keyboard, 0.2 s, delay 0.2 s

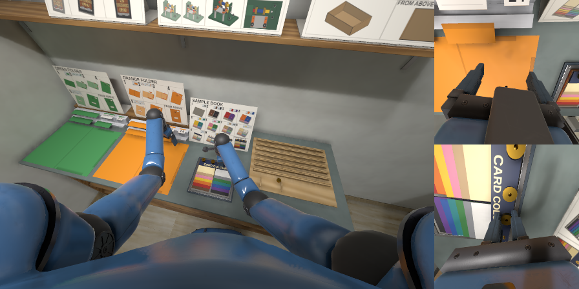R 22 784 426, 0 100 -1, -7 0 100, 22. L -306 721 550, 1 100 8, 91 2 -41, 94. Base. Camera 833, 0 81 58, 100 0 0

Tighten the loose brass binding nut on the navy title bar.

R> e23 x10
